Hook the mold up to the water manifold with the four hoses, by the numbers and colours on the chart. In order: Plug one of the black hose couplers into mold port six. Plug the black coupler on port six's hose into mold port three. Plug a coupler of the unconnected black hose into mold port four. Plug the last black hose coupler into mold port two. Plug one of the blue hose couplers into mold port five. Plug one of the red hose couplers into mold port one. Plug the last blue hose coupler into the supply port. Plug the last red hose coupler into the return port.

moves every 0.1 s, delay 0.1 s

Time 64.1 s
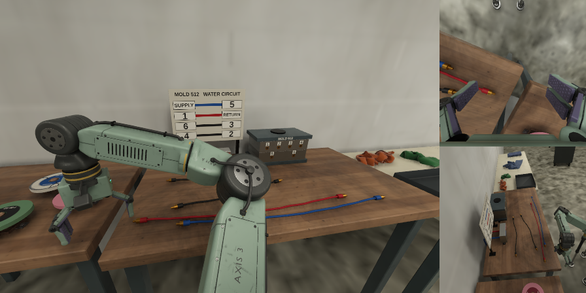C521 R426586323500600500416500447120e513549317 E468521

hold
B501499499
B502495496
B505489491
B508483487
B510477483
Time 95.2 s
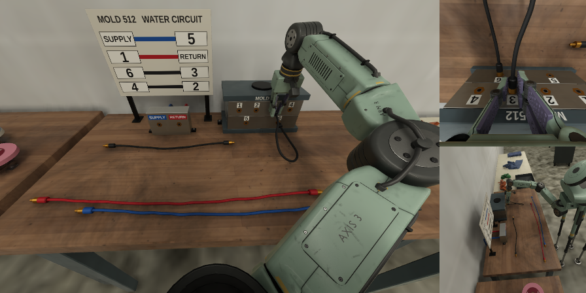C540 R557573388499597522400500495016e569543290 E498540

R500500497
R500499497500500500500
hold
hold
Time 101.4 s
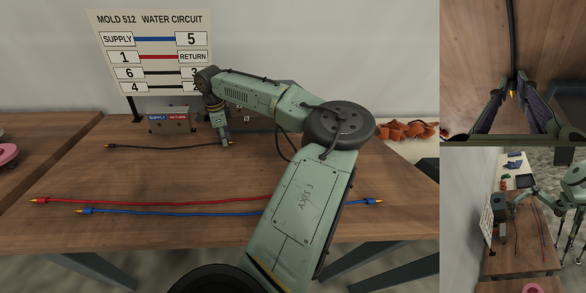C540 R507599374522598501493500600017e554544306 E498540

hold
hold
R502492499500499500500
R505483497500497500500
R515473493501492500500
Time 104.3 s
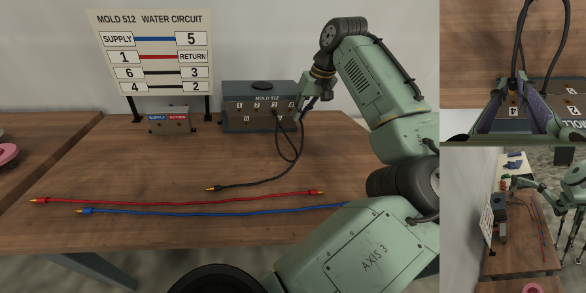C540 R575571376499598522400500498016e578553282 E498540

hold
hold
hold
R500500506499499500500
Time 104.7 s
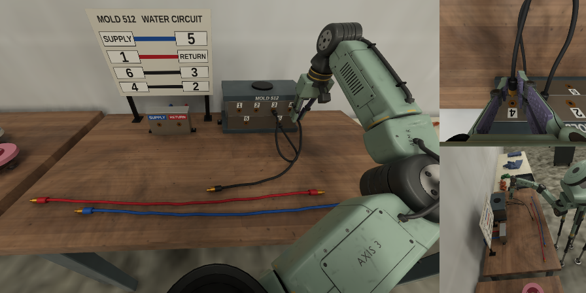C540 R575573378499597522400500497016e578554283 E498540

R500500511498498500500e491494513
R500500514498498499500
R500500512
R500500510
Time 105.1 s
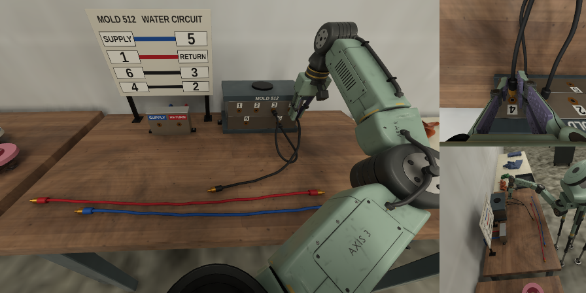C540 R575573382499598520400500495016e575553287 E498540

R500500509
R499499508
R499500507
R500500508
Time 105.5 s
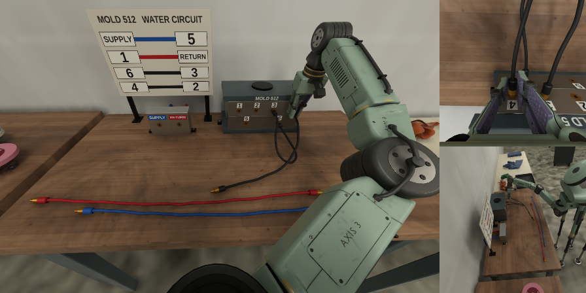C540 R575573385499598520400500495016e572552291 E498540

R500501509501500500500
R500501510
R500501511502500500500
hold
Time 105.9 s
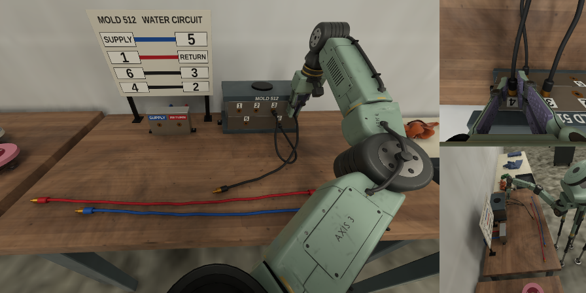C540 R574573388499598520400500494016e570552294 E498540

hold
R500501504
R500501502
R500500499501500500500
